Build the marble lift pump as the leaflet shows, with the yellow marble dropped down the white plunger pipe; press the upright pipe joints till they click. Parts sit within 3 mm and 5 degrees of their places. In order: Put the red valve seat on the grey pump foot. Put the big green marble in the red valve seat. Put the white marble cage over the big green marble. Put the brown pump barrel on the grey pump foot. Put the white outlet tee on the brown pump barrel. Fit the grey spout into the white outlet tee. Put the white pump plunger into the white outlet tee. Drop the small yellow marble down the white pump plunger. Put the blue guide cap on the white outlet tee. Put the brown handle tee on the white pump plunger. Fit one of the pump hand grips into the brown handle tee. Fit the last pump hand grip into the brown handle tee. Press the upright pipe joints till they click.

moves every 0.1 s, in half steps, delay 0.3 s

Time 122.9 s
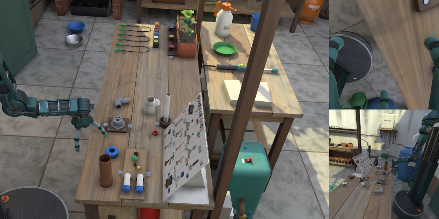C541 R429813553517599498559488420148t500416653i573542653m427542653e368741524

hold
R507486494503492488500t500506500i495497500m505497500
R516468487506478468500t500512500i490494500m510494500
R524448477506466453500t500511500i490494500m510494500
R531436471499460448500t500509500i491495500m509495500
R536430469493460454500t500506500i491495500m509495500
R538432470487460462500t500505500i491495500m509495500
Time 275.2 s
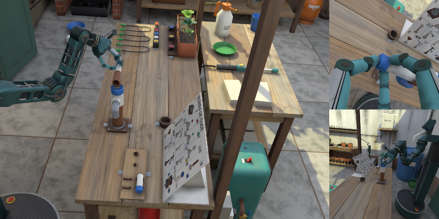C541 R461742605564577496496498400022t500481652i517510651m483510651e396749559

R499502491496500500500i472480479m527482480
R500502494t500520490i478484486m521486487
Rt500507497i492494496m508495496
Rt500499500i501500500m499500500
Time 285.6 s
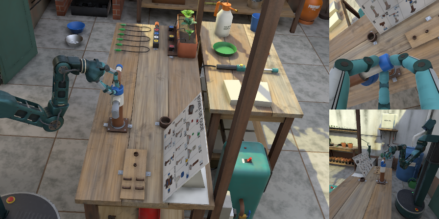C541 R461742559564577506434558452022t500481651i517510652m483510651e396771536

Rt500499500i501501500m499501500
Rt500498500i501501500m498501500
Rt500493500i506503500m494503500
Rt500492500i507504499
Rt500494501i505503500
Rt500498501i502501500m498501501
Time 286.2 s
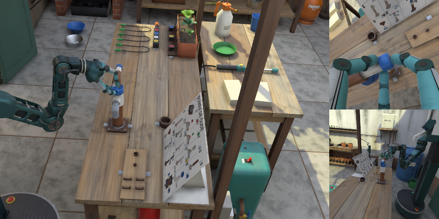C541 R461742559564577506434559453028t500478651i520511652m481511652e396771536

hold
hold
Rm499500500
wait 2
R488480502501498498500
R477462508501494498500t500497500i503501500m497502500
R478452528501484498500t500496500i503502500
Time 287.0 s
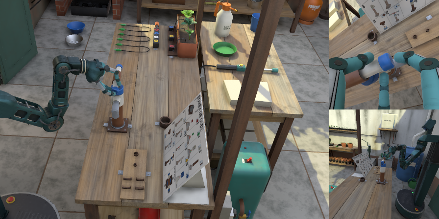C541 R461742559564577506434558453042t500471652i525515652m475515652e396771536

R489452549499472497500
R508458577493456501500
R523466598486442509500
R535480607475436518500
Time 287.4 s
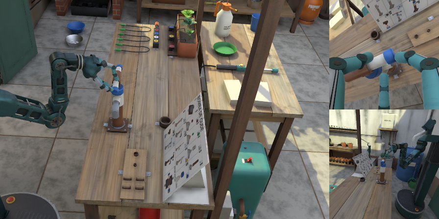C541 R458736561564576510437560450047t500468652i527516652m473516652e398767539

R536490605467436523500
R530498587465444527500
R523502565467456528500
R519504551469464529500
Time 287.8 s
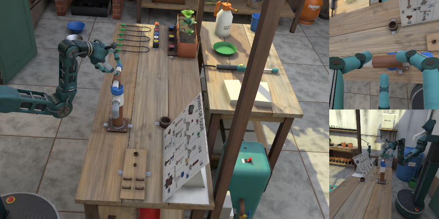C541 R461729580553581524458549424049t500467652i528516652m472516652e407754543

R510508539473468530500
R502512527477474532500
R498516521479478530500
R493516512483482526500
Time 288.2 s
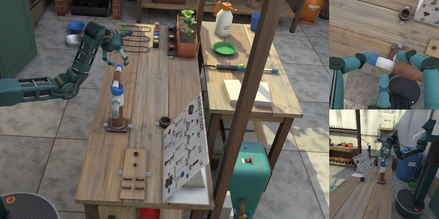C541 R466729595528595515480521404049t500467652i529516652m472516652e414732548

R490518504490488520500
R492514499496494511500
hold
hold
